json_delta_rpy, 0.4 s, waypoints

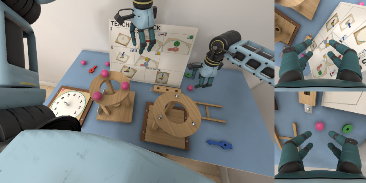R 548 -152 72, 3 -8 -100, 94 35 0, 42, tips 19 -29 131, 19 29 131, -19 29 131, -19 -28 131. L 483 148 250, 1 -1 -100, 69 72 0, 42, tips 19 29 131, 19 -29 131, -19 -29 131, -19 29 131. Head 21 58. Camera 118 25 518, 49 19 -85, 36 -93 0

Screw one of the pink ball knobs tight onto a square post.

{"right": {"position": {"x": -2.0, "y": -0.3, "z": -10.5}, "rotation": {"roll": -0.2, "pitch": 0.1, "yaw": 0.2}, "thumb": {"thumb_x": 0.0, "thumb_y": -0.1, "thumb_z": 0.0}, "index": {"index_x": 0.0, "index_y": -1.0, "index_z": 0.0}, "middle": {"middle_x": 0.0, "middle_y": -0.1, "middle_z": 0.0}, "ring": {"ring_x": 0.0, "ring_y": 1.0, "ring_z": 0.0}}, "left": {"position": {"x": 0.2, "y": 0.2, "z": -0.3}, "rotation": {"roll": 0.1, "pitch": 0.0, "yaw": 0.0}, "thumb": {"thumb_x": 0.0, "thumb_y": 0.1, "thumb_z": 0.0}, "index": {"index_x": 0.0, "index_y": -0.1, "index_z": 0.0}, "middle": {"middle_x": 0.0, "middle_y": -0.1, "middle_z": 0.0}, "ring": {"ring_x": 0.0, "ring_y": 0.1, "ring_z": 0.0}}}
